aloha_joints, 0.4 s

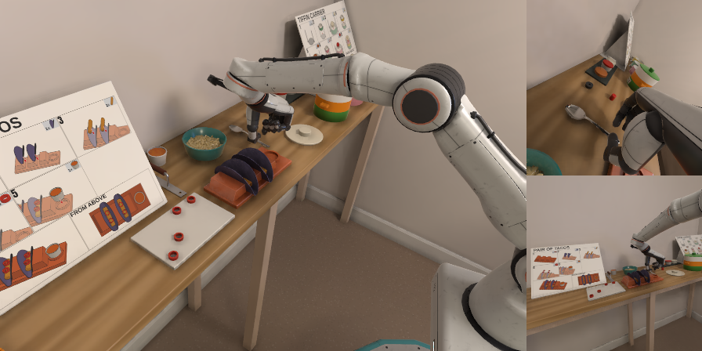R joints 16 49 59 -69 88 78, 723 -342 883, 2 -8 -100, -26 -96 7, 5, tips 24 47 155, 26 86 157, 9 62 105, -14 57 94, -30 55 85. Torso joints 437. Base. Camera 425 604 1491, 23 -76 -60, -93 -35 9
[0.273, 0.862, 1.036, -1.203, 1.528, 1.368, 0.04, 0.024, 0.047, 0.155, 0.026, 0.086, 0.157, 0.009, 0.062, 0.105, -0.014, 0.057, 0.094, -0.030, 0.055, 0.085, 0.437, 0.000, 0.000, 0.000]

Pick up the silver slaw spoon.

[0.271, 0.875, 1.032, -1.203, 1.529, 1.380, 0.04, 0.024, 0.047, 0.155, 0.025, 0.085, 0.157, 0.009, 0.062, 0.105, -0.014, 0.057, 0.094, -0.030, 0.055, 0.085, 0.437, 0.000, 0.000, 0.000]
